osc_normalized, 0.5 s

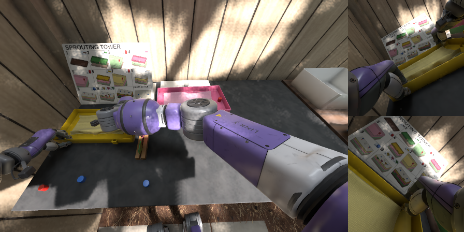R 609 116 29, 34 -15 -93, 93 -12 36, 0, tips 15 40 123, 21 52 125, 3 52 124, -14 52 123. L 485 376 29, 34 -16 -93, -92 13 -36, 0, tips 15 -40 124, 19 -52 124, 6 -52 125, -13 -53 123. Base. Camera 169 -16 482, 61 -13 -78, -21 -98 0

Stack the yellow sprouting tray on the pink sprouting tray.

[-0.004, 0.002, 0.060, 0.000, 0.000, 0.000, 1.00, 0.000, 0.000, 0.000, 0.000, 0.000, 0.000, 0.000, 0.000, 0.000, 0.007, -0.014, -0.006, -0.004, 0.001, 0.059, 0.000, 0.000, 0.000, 1.00, 0.000, 0.000, 0.000, 0.000, 0.000, 0.000, 0.000, 0.000, 0.000, 0.005, 0.008, -0.005, 0.000, 0.000, 0.000]
